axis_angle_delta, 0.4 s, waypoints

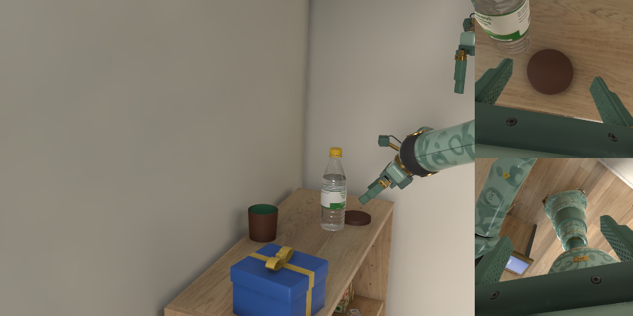R 409 47 1445, 0 0 -100, 0 -100 0, 110. L 622 182 1133, 47 50 -73, 71 -70 -2, 98. Camera -639 1014 1663, 90 -33 -28, -34 -94 0

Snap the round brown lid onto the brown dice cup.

right position: -0.1 0.0 0.0
left position: 1.8 2.0 -6.5; rotation: 0.10 -0.66 0.74 1.8
